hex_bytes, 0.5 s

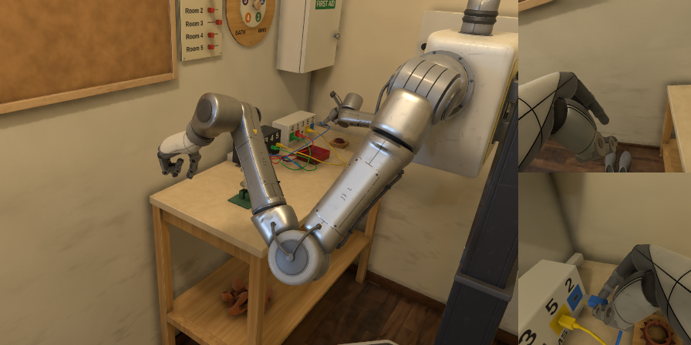R 341 595 1818, -57 75 34, 51 0 86, 1, tips 17 38 134, 18 63 135, 7 48 68, -11 47 60. L -170 448 912, 4 95 31, 99 0 -13, 10, tips 16 -32 134, 16 -70 135, 7 -47 80, -11 -44 71. Base. Camera 1511, 2 43 90, 100 -5 0

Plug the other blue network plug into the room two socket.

7AF8AE9A37587FB8B9FFF7F47E28197F18238238008008008008008008027FC803800800800E82800800800800800800800800800800800800800800800
